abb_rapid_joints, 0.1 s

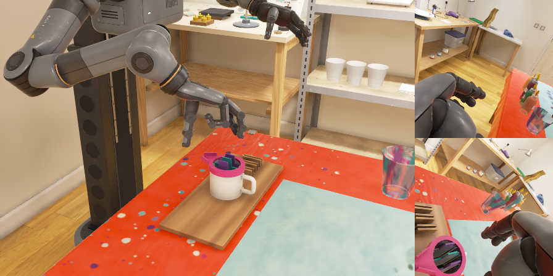R joints -14 47 16 125 66 -67 -30, 482 -383 171, 20 -5 -98, 77 63 13, 96, tips 16 -11 123, 29 102 125, 6 104 125, -13 40 67. L joints 8 65 -12 143 -152 62 -62, 481 107 283, 47 -69 -56, -81 -58 4, 96, tips 17 13 122, 29 -106 123, 6 -107 125, -18 -107 121. Torso joints 648. Base. Camera 853 -1152 587, -40 80 -44, 89 45 1
T_ROB_R: MoveAbsJ [-14.1,47.2,15.8,124.6,66.0,-66.9,-29.7], vmax, fine, tool0;
T_ROB_R: g_MoveTo 96.0;
T_ROB_R: Set_thumb [16.4,-10.8,122.5];
T_ROB_R: Set_index [28.7,102.3,124.8];
T_ROB_R: Set_middle [5.6,104.4,125.1];
T_ROB_R: Set_ring [-13.1,40.1,66.5];
T_ROB_L: MoveAbsJ [7.7,64.9,-11.7,143.3,-152.1,62.2,-61.8], vmax, fine, tool0;
T_ROB_L: g_MoveTo 96.0;
T_ROB_L: Set_thumb [16.8,12.6,122.0];
T_ROB_L: Set_index [29.1,-106.0,123.5];
T_ROB_L: Set_middle [5.6,-106.9,124.6];
T_ROB_L: Set_ring [-18.0,-107.0,121.0];
Set_torso [647.7];
Set_base [0.0,0.0,0.0];

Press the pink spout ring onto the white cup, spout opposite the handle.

T_ROB_R: MoveAbsJ [-19.9,43.5,19.6,128.8,59.0,-61.5,-28.2], vmax, fine, tool0;
T_ROB_R: Set_thumb [16.7,-10.4,123.2];
T_ROB_R: Set_index [29.2,103.2,124.5];
T_ROB_R: Set_middle [5.6,103.9,125.0];
T_ROB_R: Set_ring [-13.2,40.1,66.6];
T_ROB_L: MoveAbsJ [7.7,64.9,-11.7,143.3,-152.2,62.3,-61.8], vmax, fine, tool0;
